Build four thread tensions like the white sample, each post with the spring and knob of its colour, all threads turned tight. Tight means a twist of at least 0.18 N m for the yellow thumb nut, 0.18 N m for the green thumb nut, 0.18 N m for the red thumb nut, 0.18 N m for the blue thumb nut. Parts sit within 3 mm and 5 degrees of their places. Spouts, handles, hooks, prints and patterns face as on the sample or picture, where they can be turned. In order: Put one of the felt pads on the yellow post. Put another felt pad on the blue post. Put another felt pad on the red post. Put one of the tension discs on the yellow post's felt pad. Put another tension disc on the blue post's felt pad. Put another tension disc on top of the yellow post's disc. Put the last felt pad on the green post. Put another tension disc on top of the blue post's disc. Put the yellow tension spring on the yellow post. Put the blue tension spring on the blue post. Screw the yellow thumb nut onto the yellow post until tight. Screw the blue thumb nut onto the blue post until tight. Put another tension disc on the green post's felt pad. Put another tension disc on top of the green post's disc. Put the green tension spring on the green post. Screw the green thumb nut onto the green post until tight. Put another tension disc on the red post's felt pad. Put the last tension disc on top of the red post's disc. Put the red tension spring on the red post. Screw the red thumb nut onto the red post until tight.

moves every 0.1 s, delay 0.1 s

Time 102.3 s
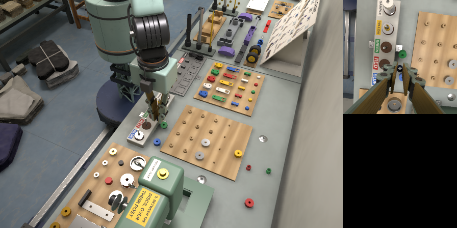C550 R486679396502600500590499457013e466495457

R468502482
R481507490
R492506495
hold
hold
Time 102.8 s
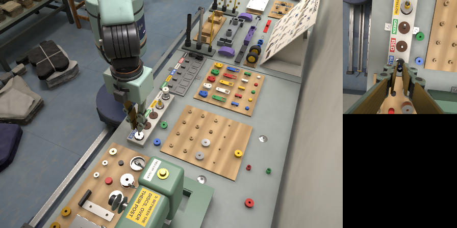C550 R471680387501600500590499457013e456497452

hold
R501501500
R501502500
R500506500
R500509501
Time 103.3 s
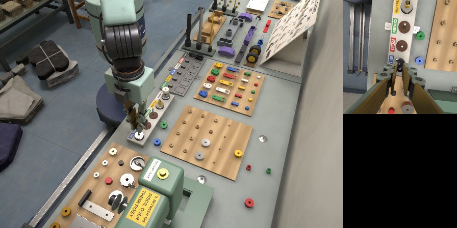C550 R471680387500600500591500457013e457498451

R500514500
R500517500
R500515500
R500510500
R500504500
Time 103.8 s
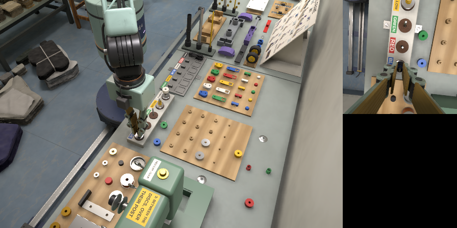C550 R471688388500600500590500457013e458503448

hold
R500500500
hold
R500500500500500500515
R500500500
hold
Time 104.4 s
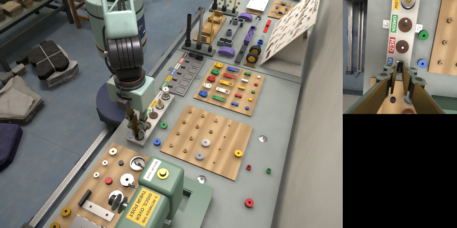C550 R471689388500600500590500457015e458503447

hold
R500498500
R500490500
R501481500
R507476499
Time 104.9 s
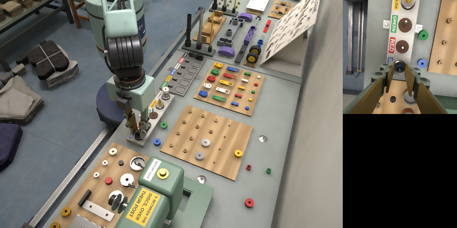C550 R471687387500600500590500457028e458502448

R517479497
R533487493
R546495490
R555502488
R556504489
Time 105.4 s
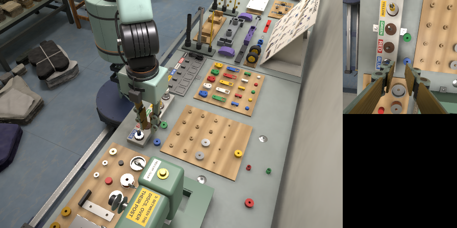C550 R484678385500600500590500457028e465499453

R556506489
R556508489500499499500
R556509489
R556509488
R556509488
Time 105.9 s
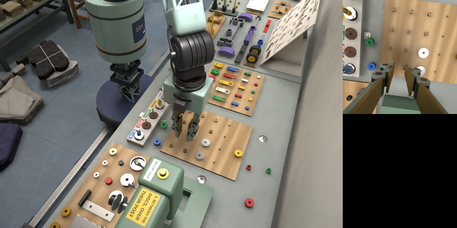C550 R518682379498600501591502458028e488512450

R556510488
R556511489
R554511489498499498500
R549510490
R543510491
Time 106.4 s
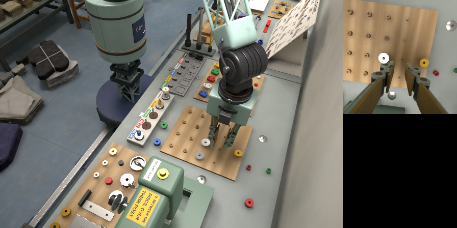C550 R545686373498600501591502458028e502523449

R531510493
R520508495
R509505497
hold
R499500500
